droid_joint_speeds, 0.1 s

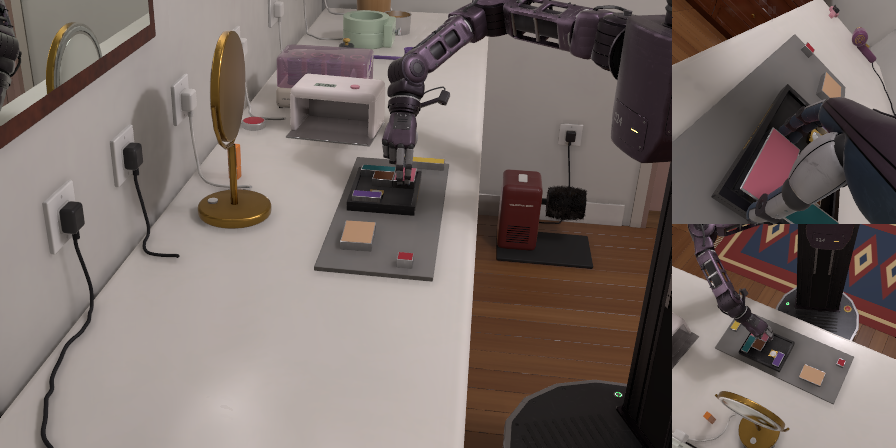R joints 95 66 -113 101 118 -43 -52, 460 -219 42, 0 0 -100, 34 94 0, 69, tips 12 -3 105, 20 78 105, 6 79 105, -9 36 47, -18 35 43. Torso joints 595. Base. Camera 883 1332 735, -16 -88 -45, -98 17 1

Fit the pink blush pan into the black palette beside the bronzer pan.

[0.17, 0.21, 0.09, 0.13, 0.00, -0.26, 0.05, 0.19, -0.001, 0.039, 0.006, 0.000, -0.024, 0.000, 0.000, -0.024, 0.000, 0.001, -0.011, 0.041, 0.003, -0.010, 0.035, 0.000, 0.000, 0.000, 0.00]
